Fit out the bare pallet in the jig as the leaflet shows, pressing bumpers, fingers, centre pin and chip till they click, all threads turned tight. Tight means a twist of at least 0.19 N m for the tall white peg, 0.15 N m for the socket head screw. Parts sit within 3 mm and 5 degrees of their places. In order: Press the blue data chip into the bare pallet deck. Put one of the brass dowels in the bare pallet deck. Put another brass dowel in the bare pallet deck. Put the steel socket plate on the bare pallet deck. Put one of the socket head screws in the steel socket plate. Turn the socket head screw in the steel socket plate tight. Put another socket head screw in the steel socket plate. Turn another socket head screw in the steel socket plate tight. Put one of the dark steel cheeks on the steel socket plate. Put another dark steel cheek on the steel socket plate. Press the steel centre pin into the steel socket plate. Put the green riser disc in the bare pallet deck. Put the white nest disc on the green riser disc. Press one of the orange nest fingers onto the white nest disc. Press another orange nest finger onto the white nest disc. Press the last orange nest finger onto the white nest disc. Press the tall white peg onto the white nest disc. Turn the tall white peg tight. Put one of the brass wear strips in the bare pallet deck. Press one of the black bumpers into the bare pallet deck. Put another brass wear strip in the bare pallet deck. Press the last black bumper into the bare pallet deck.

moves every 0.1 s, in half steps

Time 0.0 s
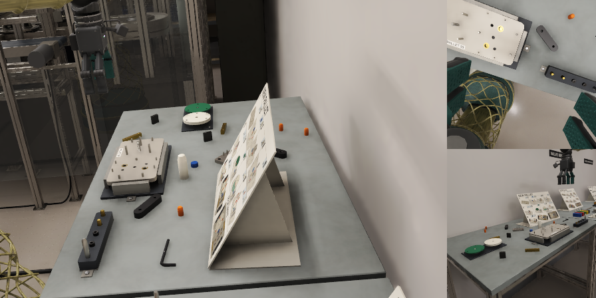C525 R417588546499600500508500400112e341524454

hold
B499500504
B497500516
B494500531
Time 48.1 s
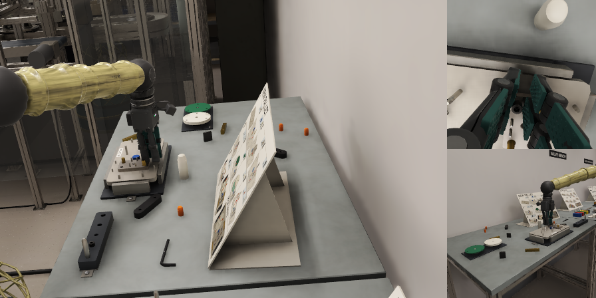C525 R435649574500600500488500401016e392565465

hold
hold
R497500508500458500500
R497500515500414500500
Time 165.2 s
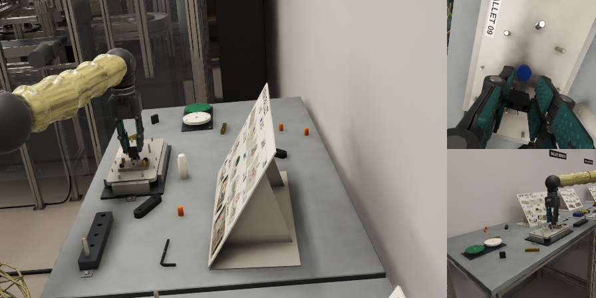C525 R422642579500600500600500504027e392575463

R499512502
R499512502
R498512499
R500512500
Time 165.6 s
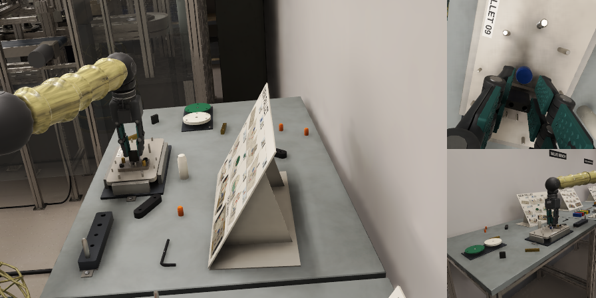C525 R422644579500600500600500504027e392576463

hold
R499502502
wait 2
R500502500500500500510
R500502500500500500507
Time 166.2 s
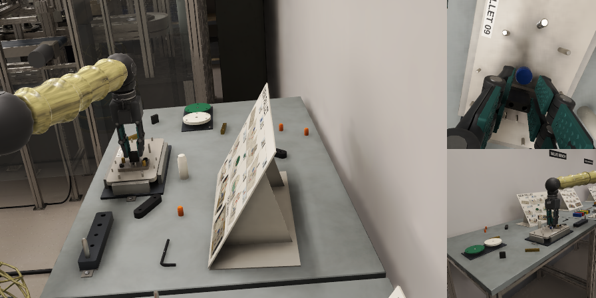C525 R422645579500600500600500504028e392576463

hold
hold
R497492500
R497480500
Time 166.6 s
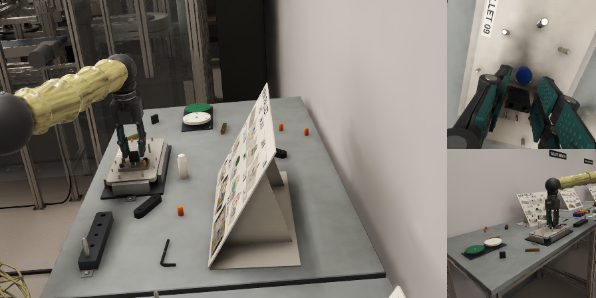C525 R422645579500600500600500504035e392576463

R499466502
R499456502e498494499
R498458523500504500500
R499472560500514500500
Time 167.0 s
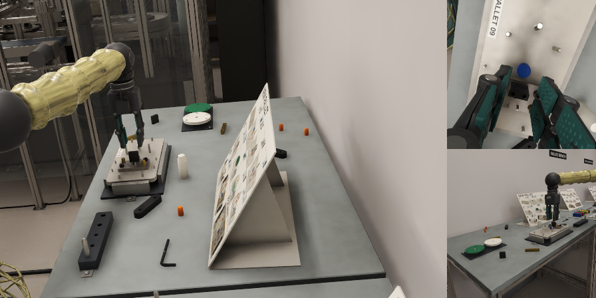C525 R422637580500600500600500503035e393574464

R501478596500520500500
R499482616500524500500e554468604
R497484623500526500500e553470616
R496490624500526500500e548472619
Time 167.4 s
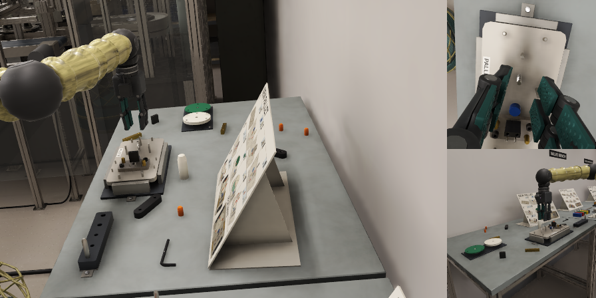C525 R422633604500600500599500485035e404567485

R498494625500526500500e542478618
R496500627501526498500e535480620
R497506630501526498500e530484621
R498510628503526500500e524492622
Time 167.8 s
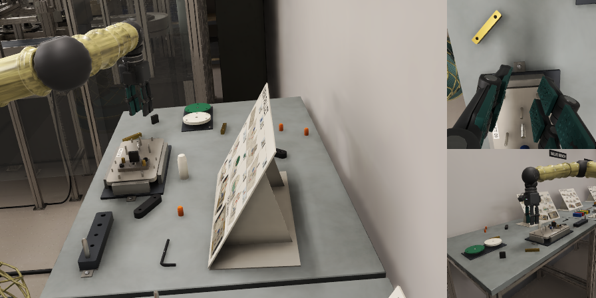C525 R421633631500600499594500466035e412562512

R498516625503526500500e518496620
R498522621501528498500e513500621
R499532619501528498500e508508618
R499540619503526500500e503516617
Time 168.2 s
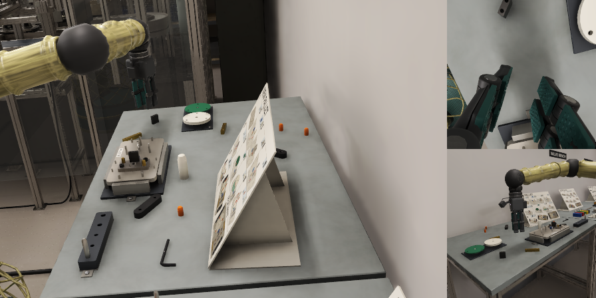C525 R421637657500600499585500448035e415562539

R499548606503524500500e500522605
R500550588501522498500e497526588
R499548568501518498500e496528568
R500540549503514500500
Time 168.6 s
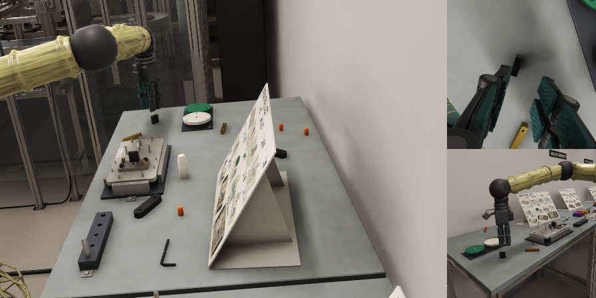C525 R421647676499600499577500436035e414568560

R501528530503508500500
R501512513501504498500
hold
hold
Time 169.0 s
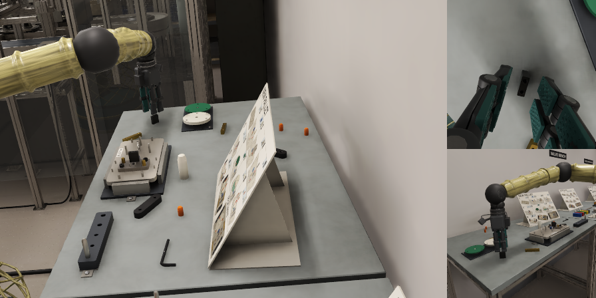C525 R421651682500600500573500432035e414569564

R502500497
hold
hold
R500500497
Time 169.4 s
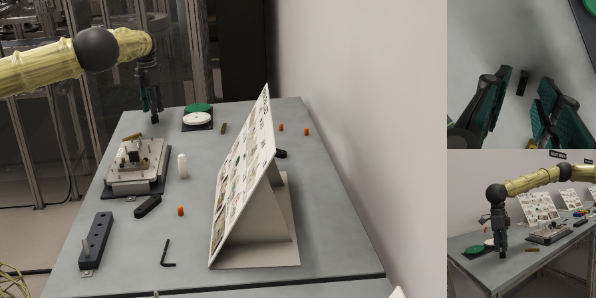C525 R421651681500600500573500432035e414569563

hold
hold
hold
R499514502500496500500
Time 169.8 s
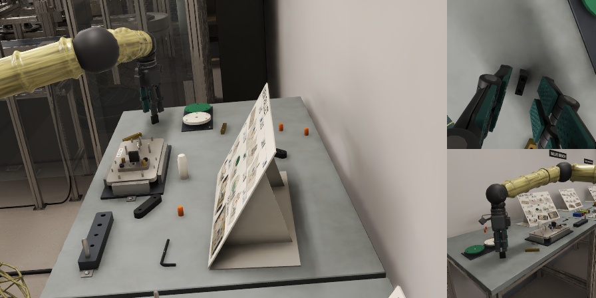C525 R421652681500600500573500432035e414569563

R499530502500494500500
R500534500500494500500
R500526500e503518500
R500514500
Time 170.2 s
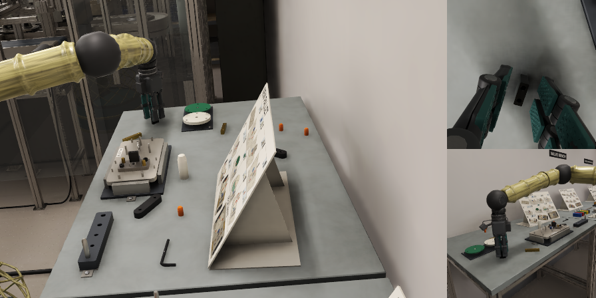C525 R421658681500600500575500434035e414572564

hold
hold
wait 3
R496498502
hold
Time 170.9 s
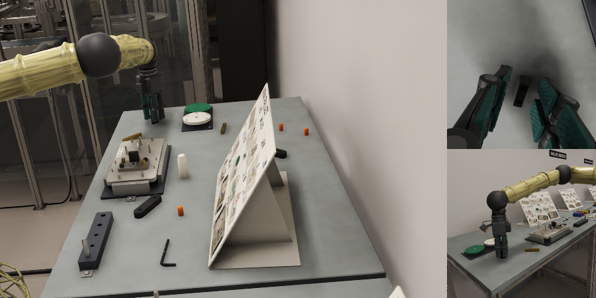C525 R421658681500600500575500434035e414573564

hold
hold
R500500500500500500465
hold
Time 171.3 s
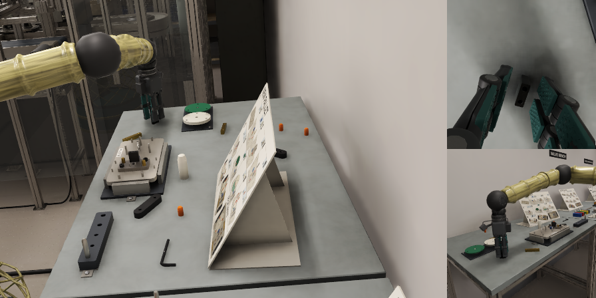C525 R421658681500600500575500434028e414573564

hold
hold
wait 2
R499498502
R499486502
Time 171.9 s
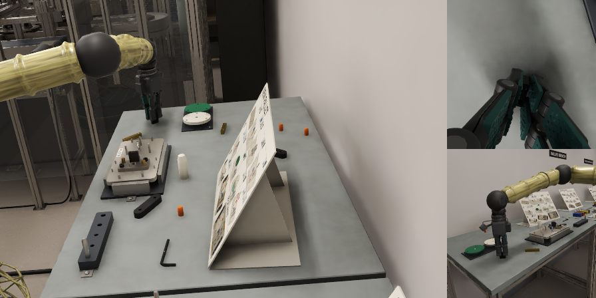C525 R421658681500600500575500434010e414573564

R500472500500502500500
R500456490500506500500e500480483
R500446476500510500500e501474471
R501436454500514500500e501464450
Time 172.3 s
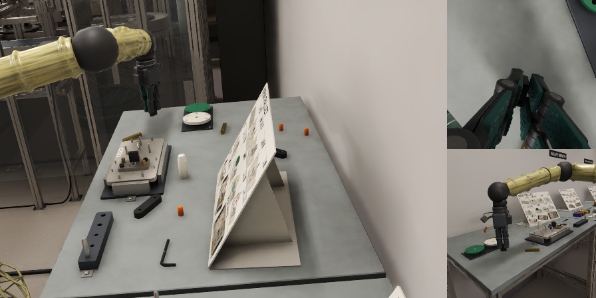C525 R421648678500600500572500430010e414568561

R500430437500516500500e501460432
R497430417500520500500e500462412
R498436401499522502500e498466398
R500448388499522502500e494470391
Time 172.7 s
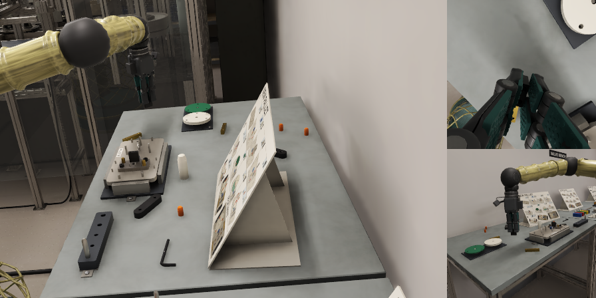C525 R421634659501600501560500420010e414560542

R501460384499522502500e490478385
R502468379499524502500e486486380
R501476376498524503500e482494383
R501484376498522503500e478500382
